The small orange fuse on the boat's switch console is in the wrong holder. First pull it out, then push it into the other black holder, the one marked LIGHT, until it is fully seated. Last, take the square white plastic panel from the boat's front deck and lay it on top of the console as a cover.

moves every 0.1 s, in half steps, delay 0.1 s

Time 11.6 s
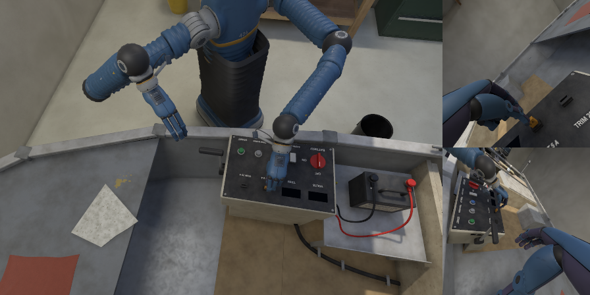C565 R452680359500600500559500419117t515473639i523611642m506611642r489612637e358708420 L538722314495596471516529594002t517469644i515441642m506464577r491465559e616687454

L503436503t498514500i500490500m500501502r500502508
L500452503t499512499i500490500m500500502r500501506e481480495
L500474503i500494500m500500502
Li500498500
Li500501500r500500501
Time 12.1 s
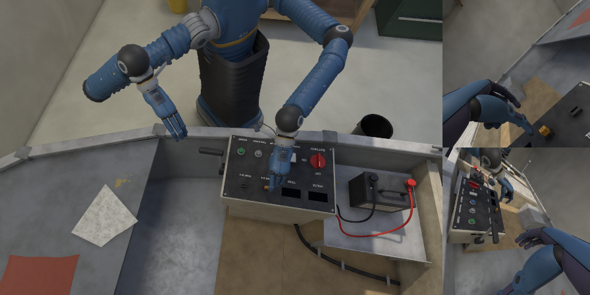C565 R452681358500600500559500419117t515473639i523611642m506611642r489612637e358709420 L538711314495596471516529594024t516485644i515427642m506466580r491469570e614681454

hold
Li500501500
L501496504
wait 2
R501496502
R500496500
R500496497
R502496496
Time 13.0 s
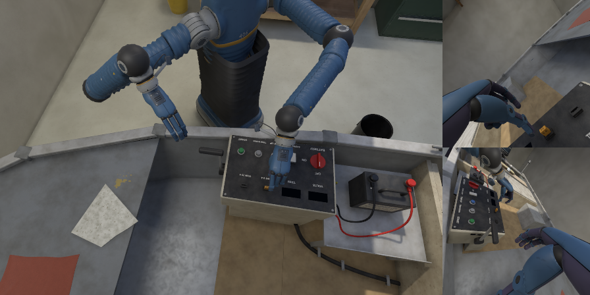C565 R452681358500600500559500419117t515473639i523611642m506611642r489612637e358709420 L539711314495596471516529594024t516486644i515428642m506466581r491468570e614680454

R501498494502498499500
R501498494
R501498492
R500496490
R500498487500500497500e505508496
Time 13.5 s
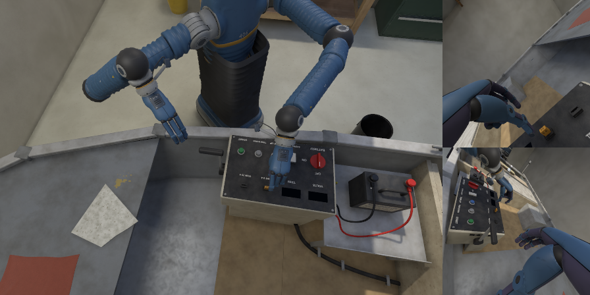C565 R452681356501600501559501420117t515473639i523611642m506611642r489612637e358708420 L539711314495596471516529594024t516486644i515428642m506466581r491468570e614680454

R500498487500498497500e503510497
R502498486e505510493
R500498484502500499500
R501504482 L503502503500502500500
R499494480500498497500
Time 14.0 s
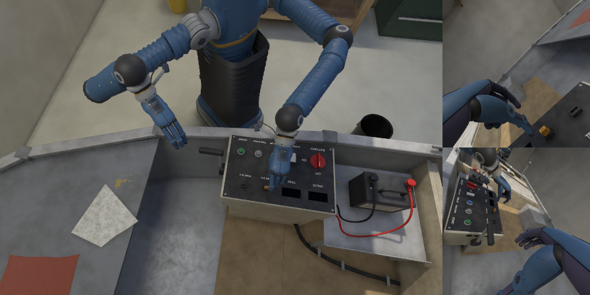C565 R452682351502600503560501420117t515473639i523611642m506611642r489612637e359709418 L538712314495596472516529594024t516486644i515428642m506466581r491468570e614682454

R499498483
R499500480502498499500e506506495
R500502477502498499500e508508491
R499502473e507508492
R499504473500500497500
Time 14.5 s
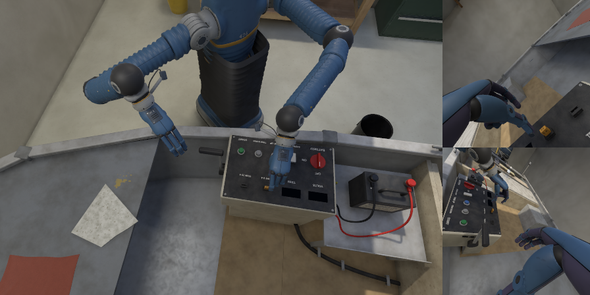C565 R451682345504600504561501421117t515473639i523611642m506611642r489612637e360707417 L539711314495596471517529594024t516486644i515428642m506466581r491468570e615681454

R496504473500500497500
R496500473500500497500e503500497
R494502474502500499500e507504492
R493502472502500499500e505502493
R492512468502500499500e505506493
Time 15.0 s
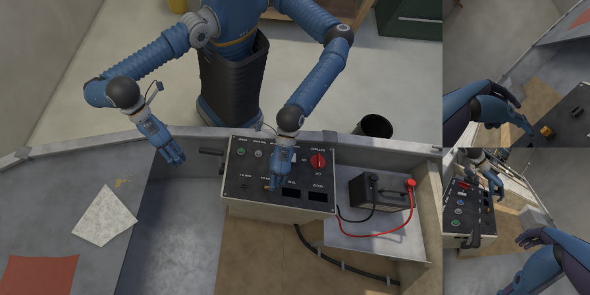C565 R450683336506600505561500421117t515473639i523611642m506611642r489612637e361706416 L539710313495596471517530594024t516486644i515428642m506466581r491468570e615679454

R492498465500500497500e505496493
R491502469e505500493 L499494506
R488506469499500498500e505502496 L499498506
R486506467499500498500e502502499
R484504467499502498500e505498493
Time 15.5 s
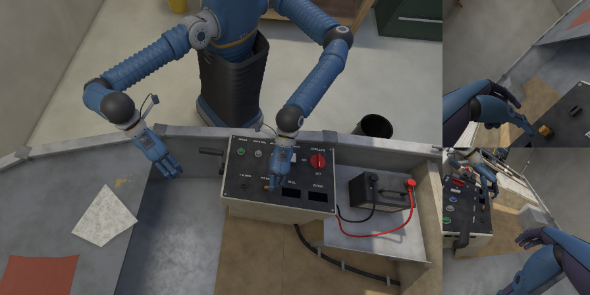C565 R448687327507600507562501421117t515473639i523611642m506611642r489612637e363705414 L539712314495596472517529594024t516486644i515428642m506466581r491468570e615681454

R485518466e505506493
R483508463500502497500e503494495
R481502467e502494496
R478508469499502498500e503502495
R475510466e502500496
